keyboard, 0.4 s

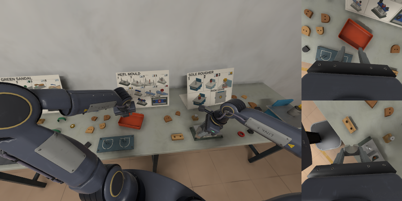R 281 550 310, -22 97 10, 41 0 91, 45. L -149 533 414, -10 94 33, 96 1 28, 42. Base. Camera 710, 0 71 71, 100 0 0

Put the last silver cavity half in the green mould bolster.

R> d75 r4 w36 q16 x10
